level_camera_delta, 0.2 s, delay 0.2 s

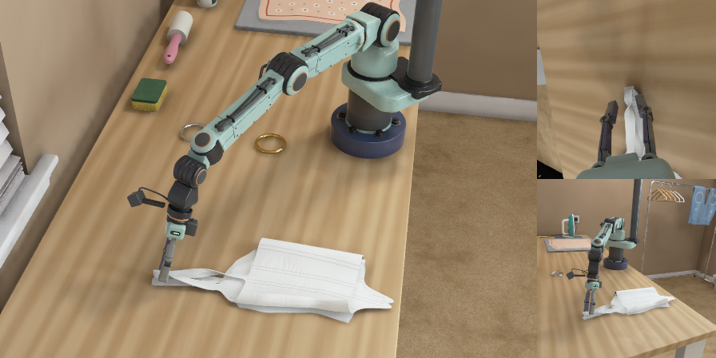R -187 1182 1192, -26 92 -29, -8 28 96, 30. Camera 1216, 0 63 78, 100 -1 0

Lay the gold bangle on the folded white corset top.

R533451562504503496506
